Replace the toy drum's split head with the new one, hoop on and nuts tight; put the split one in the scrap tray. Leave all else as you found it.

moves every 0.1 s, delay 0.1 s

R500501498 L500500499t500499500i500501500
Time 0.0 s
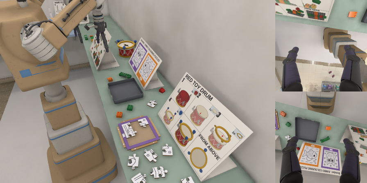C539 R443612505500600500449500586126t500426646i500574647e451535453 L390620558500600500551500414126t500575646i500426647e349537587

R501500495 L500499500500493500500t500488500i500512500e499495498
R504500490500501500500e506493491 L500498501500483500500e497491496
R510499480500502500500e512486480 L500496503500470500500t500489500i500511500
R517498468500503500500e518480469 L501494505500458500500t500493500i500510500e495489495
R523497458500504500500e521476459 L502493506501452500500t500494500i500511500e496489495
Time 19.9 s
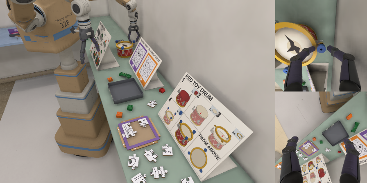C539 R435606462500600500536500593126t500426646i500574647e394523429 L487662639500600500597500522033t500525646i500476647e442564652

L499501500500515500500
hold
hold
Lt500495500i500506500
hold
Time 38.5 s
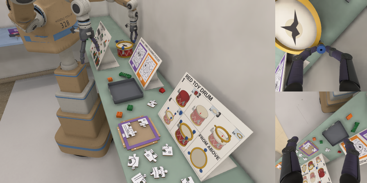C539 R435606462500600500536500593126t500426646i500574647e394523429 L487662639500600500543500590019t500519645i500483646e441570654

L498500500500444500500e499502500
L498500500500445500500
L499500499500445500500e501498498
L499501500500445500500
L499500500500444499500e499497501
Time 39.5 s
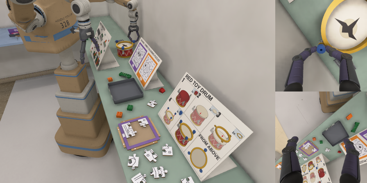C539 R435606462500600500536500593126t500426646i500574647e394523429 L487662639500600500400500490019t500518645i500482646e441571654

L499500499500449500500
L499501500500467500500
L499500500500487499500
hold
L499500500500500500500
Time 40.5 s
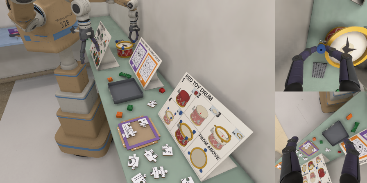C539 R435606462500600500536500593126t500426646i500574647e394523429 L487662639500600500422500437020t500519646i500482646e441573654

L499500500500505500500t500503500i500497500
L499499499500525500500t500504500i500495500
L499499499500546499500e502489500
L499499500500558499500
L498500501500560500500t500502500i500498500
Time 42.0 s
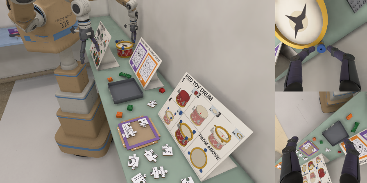C539 R435606462500600500536500593126t500426646i500574647e394523429 L487661639500600500537501593033t500525646i500476646e442564653

L499501500500560500500e502501499
L499501500501560500500
L499502500501560500500e501502499
Re500499500 L499502499500556499500
L499501500500536500500e500502499
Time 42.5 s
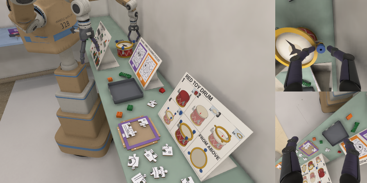C539 R435607462500600500536500593126t500426646i500574647e394524429 L487662639500600500599500512033t500525646i500476646e443564652

L499499500500515500500
L498503501
hold
hold
L498500499t500495500i500505500
hold
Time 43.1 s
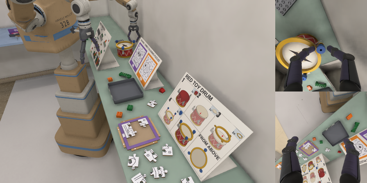C539 R435606462500600500536500593126t500426646i500574647e394523429 L487662639500600500599500490033t500525646i500476646e443565652

L498500499500499500500
L499500500t500495500i500505500
L499500500500499500500t500499500i500502500
L499500500500495500500t500496498i500506498
L499500500500475500500t500492496i500513495
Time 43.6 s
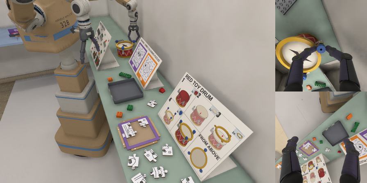C539 R435606462500600500536500593126t500426646i500574647e394523429 L487661639500600500600500491023t500520646i500481647e442565652

L499501500500454499500t500487495i500519492
L499501500500443499500i500518493
L499500500500441500500t500488496
L499500500500440500500
L499500500500440500500e499503500
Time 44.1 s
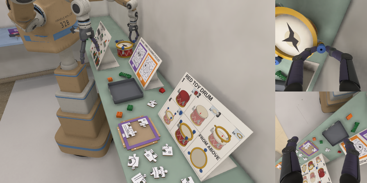C539 R435606462500600500536500593126t500426646i500574647e394523429 L487662639500600500570500571019t500519645i500483646e442568654

L498500500500441500500
L499500499500440500500
L499500499500440500500e500504499
L499500500500440500500
L498500500499440500500e500500501
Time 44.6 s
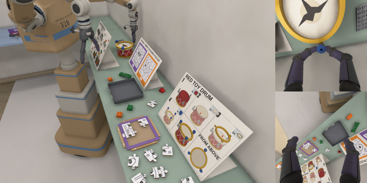C539 R435606462500600500536500593126t500426646i500574647e394523429 L487661639500600500460500592019t500519645i500483646e441571654

L498500500500440500500
L499500499500439500500e500499499
L499500499500439500500e500499499
L499500500500441500500e500497499
L499500500500440500500
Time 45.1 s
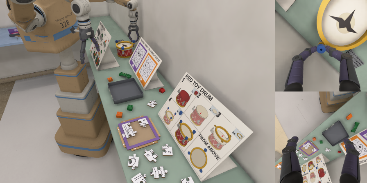C539 R435606462500600500536500593126t500426646i500574647e394523429 L487661639500600500400500507019t500519645i500483646e441571654

L499500500500441499500
L499500500500443499500
L499498500500464500500
L499497500500485500500
hold
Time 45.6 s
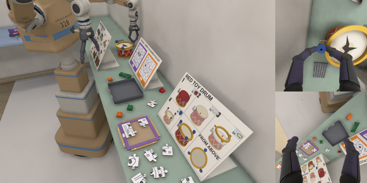C539 R435606462500600500536500593126t500426646i500574647e394523429 L487661639500600500423500437019t500519645i500483646e440573655

hold
hold
L499495499e501493500
L499488499500502500500e500488501
L498481496500508500500e501482501
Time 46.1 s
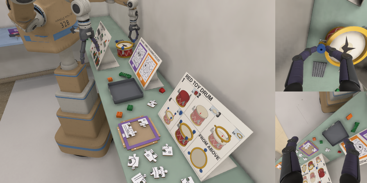C539 R435606462500600500536500593126t500426646i500574647e394523429 L487659638500600500422500437019t500519645i500483646e440572655

L497479490500516500500e502479499
L496481480500532500500e503476494
L494487471500545501500e507474490
L492491467500553501500e508478485
L492494468500554500500e507484486
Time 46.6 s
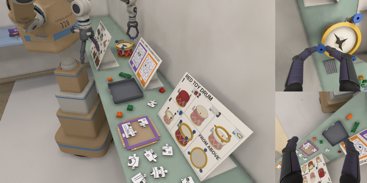C539 R435606462500600500536500593126t500426646i500574647e394523429 L486650629500600500401500484019t500519645i500483646e442561653

L493497467500555500500e508489484
L493499467500555500500e508491483
L493500467500554501500e508494483
L493499466500555500500
L493500467499554500500
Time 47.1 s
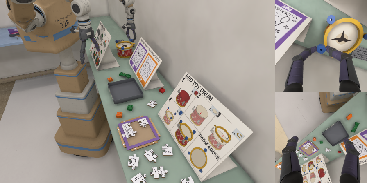C539 R435606462500600500536500593126t500426646i500574647e394523429 L482648612500600500433500575019t500519645i500483646e446556645

L493501467499554500500
L493501467500554500500
L493500467500554500500e507490471
L493500467500555500500
L493501467500555500500
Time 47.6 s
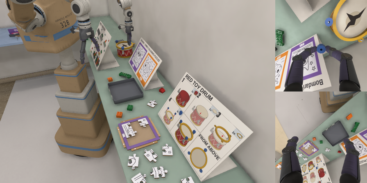C539 R435606462500600500536500593126t500426646i500574647e394523429 L479648593500600500535500594019t500519645i500483646e450551630

L492502468500554500500
L493502468499554500500e503499474
L493505468499555500500e502500472
L493508467499555500500e502503471
L493512467500555499500e502509470
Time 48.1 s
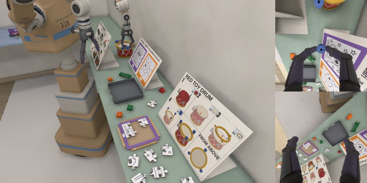C539 R435606462500600500536500593126t500426646i500574647e394523429 L475650576499600500598501522019t500519645i500483646e452551615

L493518468500553499500
L494530472500547499500e500522469
L495541478499537499500e499533475
L497551488499521500500e499543484
L499556497499508499500e498547489
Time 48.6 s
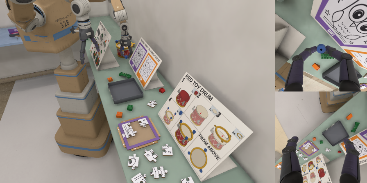C539 R435606462500600500536500593126t500426646i500574647e394523429 L473664563499600500588500453019t500519645i500483646e452560602

L499550501e496542492
L499539502500500499500e494530493
L499527502e495522494
L499517501e497515497
hold
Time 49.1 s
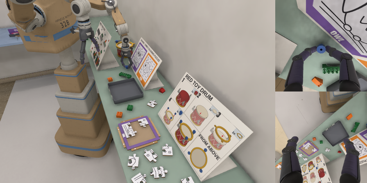C539 R435606462500600500536500593126t500426646i500574647e394523429 L473685562499600500586501450019t500519645i500483646e450579597

hold
L500502501
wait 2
Lt500491497i500513495
L499502501500499500500t500497499i500505499
Lt500501500i500499500
L499501501500499500500t500503500i500497500
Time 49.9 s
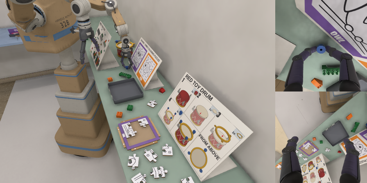C539 R435606462500600500536500593126t500426646i500574647e394523429 L473686562500600500587500450020t500519645i500482646e449581597

L499496501t500505500i500496500
L499488501
L499477501t500502500i500497500
L499467503500501500500t500501500
L496457510500504500500i500498500
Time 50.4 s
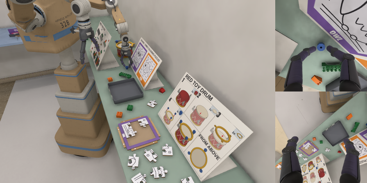C539 R435606462500600500536500593126t500426646i500574647e394523429 L473681562500600500587500451029t500524645i500478646e451577599

L493453520500509500500
L489459534500516501500t500501501
L485468545500522501500
L483480552501525501500
L481488555501527501500
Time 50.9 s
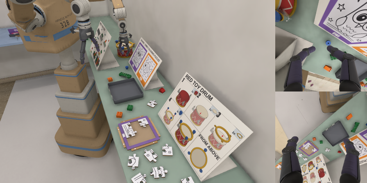C539 R435606462500600500536500593126t500426646i500574647e394523429 L469659575501600499574499433032t500525646i500476646e453559617

L480493558501528501500e487490555
L480495557500528501500e482498559
L481496557500528501500e477508559
L481496557501528501500e472509557
L481497557501528500500
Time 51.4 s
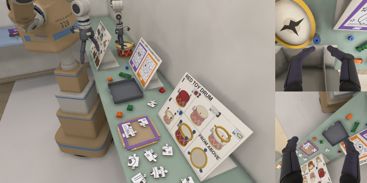C539 R435606462500600500536500593126t500426646i500574647e394523429 L460655604501600499534499406033t500525646i500476646e445555647

L481497557501528500500
L482496554501527501500e459507545
L482497552501526501500e458509538
L484498543501522500500
L488499532500517500500
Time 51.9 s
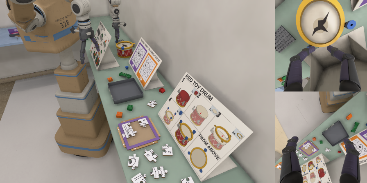C539 R435606462500600500536500593126t500426646i500574647e394523429 L450652633500600500485500401033t500525646i500476646e424559672

L493503518501510500500
L497507508501504500500
L499506502
hold
hold
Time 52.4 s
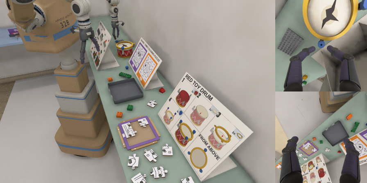C539 R435606462500600500536500593126t500426646i500574647e394523429 L447654643500600500469500405033t500525646i500476646e416561678

L498505500
L498510500
L498515500
L499517499
L499515500
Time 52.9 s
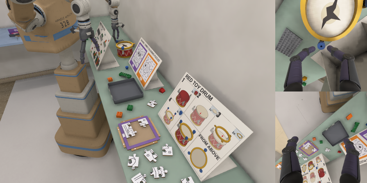C539 R435606462500600500536500593126t500426646i500574647e394523429 L447659643500600500469500405033t500525646i500476646e417563677

L499511500
L499506500e500505501
hold
hold
hold
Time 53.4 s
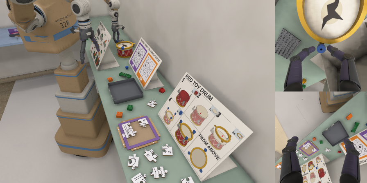C539 R435606462500600500536500593126t500426646i500574647e394523429 L447662643500600500469500405033t500525646i500476646e418565677

Lt500494500i500504501
hold
Lt500494499i500504500
L499501499500499500500t500499500i500506500
Lt500497499i500504499
L499501500500495500500t500492497i500511496
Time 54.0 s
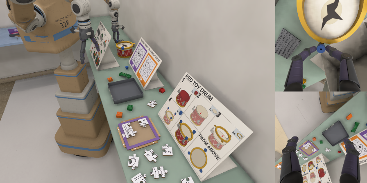C539 R435606462500600500536500593126t500426646i500574647e394523429 L447662642500600500469500405024t500520646i500480647e418565677

L499501500500476500500t500486495i500518493
L499501500500455500500t500485494i500521491
L499500500500443500500t500487495i500517493
L499500500500442500500t500486495i500519492
L499500500500440500500t500485494i500521491
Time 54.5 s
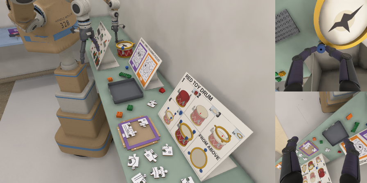C539 R435606462500600500536500593126t500426646i500574647e394523429 L447662643500600500534500406020t500518646i500482646e417566677

L499500500500441500500t500483493i500523490e501499500
L499500500500440500500
L499500499500442500500
L499501499500442500500
L499500499501440500500
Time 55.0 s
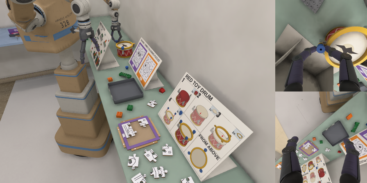C539 R435606462500600500536500593126t500426646i500574647e394523429 L447662643500600500596500474020t500518646i500482646e417566677

L499500500501441500500e501499500
L499500500500441500500
L499500500500442500500
L499500500500441500500
L500500499500441500500
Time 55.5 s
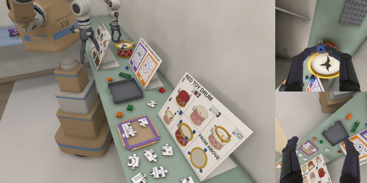C539 R435606462500600500536500593126t500426646i500574647e394523429 L447662643500600500561500579019t500518646i500482646e417567678

L499500499500441500500e501499500
L499501500500441500500
L499500500500441500500
L499500500500440500500
L499500500500441500500e501498500
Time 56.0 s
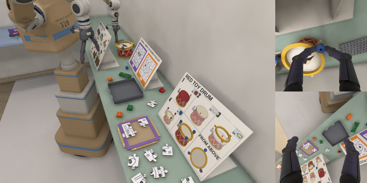C539 R435606462500600500536500593126t500426646i500574647e394523429 L447662642500600500460500591019t500518646i500482646e416568678

L499500500500441500500
L499500500500440500500
L499501500500440500500
L499500500500443500500
L499500500500464500500
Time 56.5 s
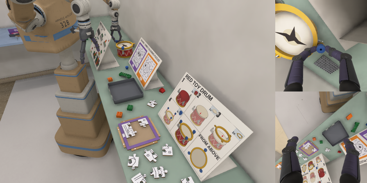C539 R435606462500600500536500593126t500426646i500574647e394523429 L447662643500600500402500520019t500518646i500482646e416568678

L499500500500486500500
Lt500487495i500520492
Lt500492497i500513496
Lt500495499i500508498
Lt500498499i500503499
Lt500501500i500499500
Lt500502500i500497500
L499500499500505499500t500504500i500496500
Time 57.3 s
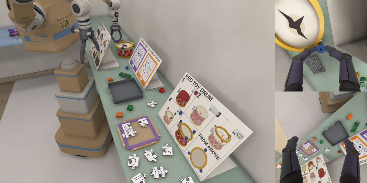C539 R435606462500600500536500593126t500426646i500574647e394523429 L447662643500600500401500488023t500519646i500480647e416568678

L499499499500525499500
L499499500500546500500t500503500e502497499
L499500500500556500500t500502500
L500500500500559500500t500502500i500499500
L499501500500559500500
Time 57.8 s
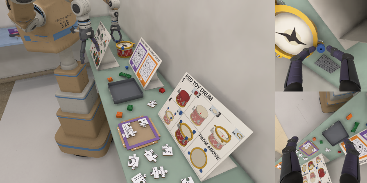C539 R435606462500600500536500593126t500426646i500574647e394523429 L447661642500600500414500551031t500524646i500476647e416567678

L499501500500559500500
L499501500500560500500e503496499
L499501500500559500500
L499500499500560499500
L498501499500559499500
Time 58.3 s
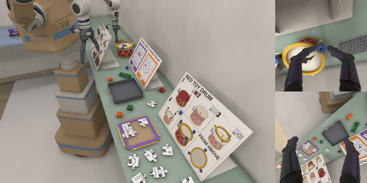C539 R435606462500600500536500593126t500426646i500574647e394523429 L447661643500600500493500600033t500525646i500476647e417567678

L499501500500560500500
L500501500501559500500
L499500500501560500500e503496499
L498501500500560500500
L499501500500560500500
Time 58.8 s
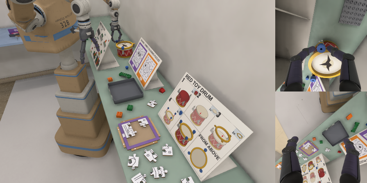C539 R435606462500600500536500593126t500426646i500574647e394523429 L447661643500600500589500545033t500525646i500476647e417566677

L499501500500560500500
L499500499500558500500
L499500499500560500500e499497501
L499501500500560499500
L499501500500559500500
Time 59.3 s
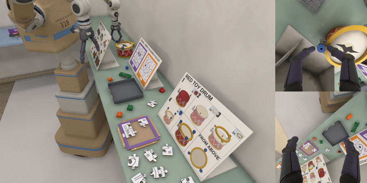C539 R435606462500600500536500593126t500426646i500574647e394523429 L447661642500600500582500442033t500525646i500476647e417566677

L499502500500558500500
L500502500500558500500e502496500
L499502500500559500500
L499501500500556500500
L499501500499536500500
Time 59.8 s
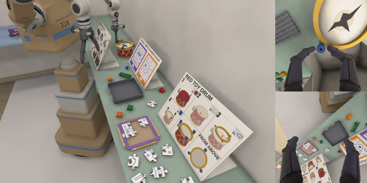C539 R435606462500600500536500593126t500426646i500574647e394523429 L447662642500600500490500401033t500525646i500476647e418565677

L499501500499514500500
hold
hold
Lt500495500i500506500
L499500500500499500500
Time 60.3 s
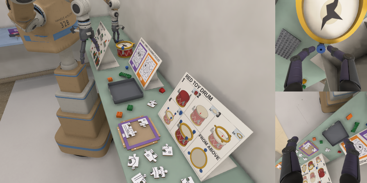C539 R435606462500600500536500593126t500426646i500574647e394523429 L447662643500600500468500405033t500525646i500476647e417565677

Lt500495500
Lt500495500i500505500
L499501500500499500500t500496499i500506498
L499501500500495500500t500492497i500513495
L499501500501476500500t500488495i500520492
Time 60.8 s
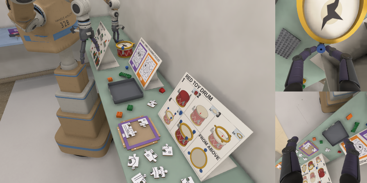C539 R435606462500600500536500593126t500426646i500574647e394523429 L447662643500600500470499405021t500519646i500481647e417565677

L499501500501454500500t500488495i500519492
L499500499500444500500t500486495i500519492
L499500500500441499500t500487495e500499501
L499500500500440499500
L499500500500441500500
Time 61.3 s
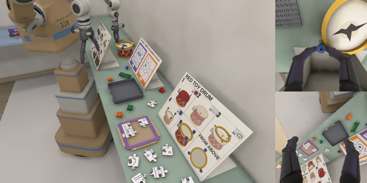C539 R435606462500600500536500593126t500426646i500574647e394523429 L447662643500600500561500421019t500518646i500482646e417566677

L499500500500440500500
L499500500500440500500
L499500500500440500500e501499500
L499500500500440500500
L500500500500441500500
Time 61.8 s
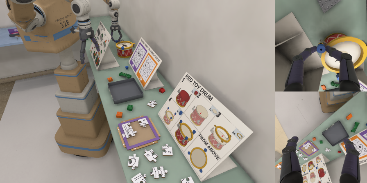C539 R435606462500600500536500593126t500426646i500574647e394523429 L447662643500600500600500506019t500518646i500482646e417566678

L499500500500441500500
L499500499500440500500
L499500499500441500500e501499500
L499500500500441500500
L499500500500441500500
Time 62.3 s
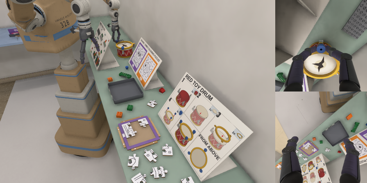C539 R435606462500600500536500593126t500426646i500574647e394523429 L447662643500600500542500591019t500518646i500482646e417567678

L499501500500442500500
L499501500500440500500
L499500500500441500500e500498501
L499500499499440500500
L499500499500440500500
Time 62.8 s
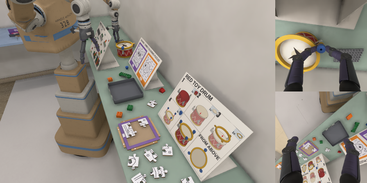C539 R435606462500600500536500593126t500426646i500574647e394523429 L447662643500600500433500574019t500518646i500482646e416567678

L499500500500441500500
L500500500500440500500
L499500500500445499500
L499500500500464499500e501496500
L499501500500487500500
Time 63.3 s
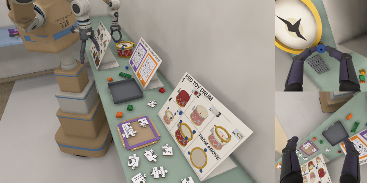C539 R435606462500600500536500593126t500426646i500574647e394523429 L447662643500600500401500490019t500518646i500482646e416568678

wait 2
Lt500490497i500515495
Lt500497499i500505499
L499500499t500501500i500499500
L499500499500505500500t500503500i500497500
L499499500500524500500t500505500i500495500
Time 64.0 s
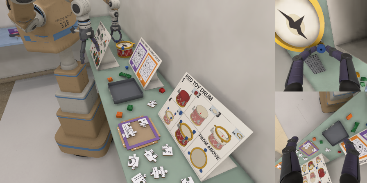C539 R435606462500600500536500593126t500426646i500574647e394523429 L447662643500600500401500489022t500520646i500481647e417567678

L499498500500545500500t500506500i500494500
L499499500500556500500t500504500i500496500
L499501500500559500500t500501500
L499501500500560500500
L499501500500559500500
